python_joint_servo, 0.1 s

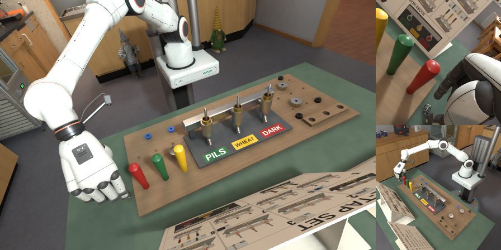R joints 42 50 62 22 61 -92, 696 -418 54, 0 0 -100, 98 22 0, 17, tips 21 39 177, 23 94 178, 8 62 105, -14 57 94, -30 55 85. Torso joints 462. Base. Camera 1019 -261 518, -69 16 -70, 36 92 -14
arm.servo_j([0.741, 0.868, 1.081, 0.391, 1.062, -1.602])
arm.gripper.move(0.017)
arm.move_thumb(0.021, 0.039, 0.177)
arm.move_index(0.023, 0.094, 0.178)
arm.move_middle(0.008, 0.062, 0.105)
arm.move_ring(-0.014, 0.057, 0.094)
arm.move_little(-0.030, 0.055, 0.085)
torso.move(0.462)
base.move(0.000, 0.000, 0.000)

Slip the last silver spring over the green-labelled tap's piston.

arm.servo_j([0.740, 0.868, 1.079, 0.389, 1.062, -1.599])
arm.move_index(0.022, 0.094, 0.178)
arm.move_middle(0.007, 0.062, 0.106)
arm.move_ring(-0.015, 0.057, 0.094)
arm.move_little(-0.030, 0.055, 0.084)
